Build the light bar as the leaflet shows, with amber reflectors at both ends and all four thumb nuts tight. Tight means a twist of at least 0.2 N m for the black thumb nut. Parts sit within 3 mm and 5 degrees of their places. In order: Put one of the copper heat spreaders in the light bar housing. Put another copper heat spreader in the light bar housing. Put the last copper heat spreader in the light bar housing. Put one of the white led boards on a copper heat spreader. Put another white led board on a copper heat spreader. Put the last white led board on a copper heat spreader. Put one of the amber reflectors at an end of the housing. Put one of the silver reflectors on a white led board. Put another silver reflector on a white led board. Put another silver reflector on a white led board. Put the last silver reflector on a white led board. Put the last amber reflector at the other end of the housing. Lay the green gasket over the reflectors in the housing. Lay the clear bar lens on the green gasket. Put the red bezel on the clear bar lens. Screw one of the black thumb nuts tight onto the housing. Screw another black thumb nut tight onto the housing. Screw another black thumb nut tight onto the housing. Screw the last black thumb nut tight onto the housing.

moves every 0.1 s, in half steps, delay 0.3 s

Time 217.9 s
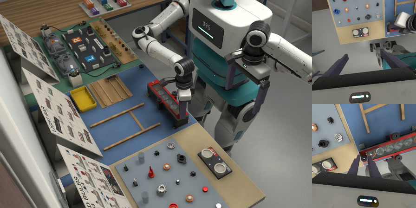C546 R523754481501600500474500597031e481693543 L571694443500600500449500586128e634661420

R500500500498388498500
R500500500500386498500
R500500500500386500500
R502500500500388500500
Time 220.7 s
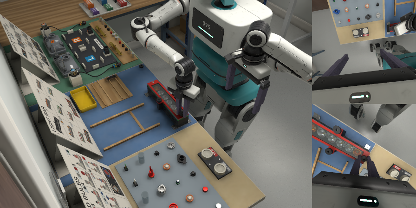C546 R523754481500600500565500424023e480683542 L571694443500600500449500586128e634661420

R500500500500614500500
R500500500500614500500
R500500500500612500500
R500500500500612500490
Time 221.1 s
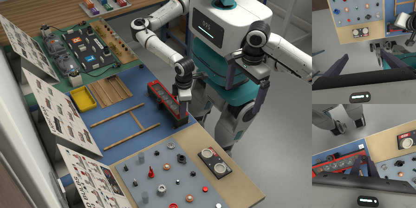C546 R523754481501600500486500401023e480685542 L571694443500600500449500586128e634661420

R500500500500614500500
R500500500502614500500
R500500500502614500500
R500500500500612500500
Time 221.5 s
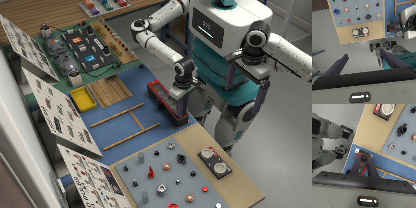C546 R523754481501600500416500446023e480687543 L571694443500600500449500586128e634661420

R500500500500612500500e504520500
R500500500500608500500
R500500500500598500500
R500500500502590500500
